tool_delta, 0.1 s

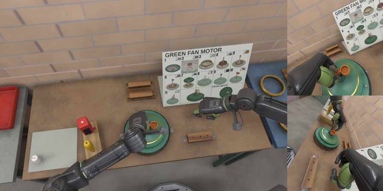R 263 884 346, 0 100 -1, -97 0 23, 7, tips 18 31 106, 18 63 108, 7 43 74, -9 40 66, -21 39 60. L 12 892 314, 24 97 8, 18 4 -98, 9, tips 16 -30 124, 16 -64 125, 6 -45 63, -10 -43 56, -22 -42 51. Base. Camera 1799, 0 89 46, 100 0 0

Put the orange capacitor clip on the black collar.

R500500500500500500501t500500500i500501500m500500500r500500499l499500500 L499500501500500500505t500504500i501495500m500500501r500500500l500500500
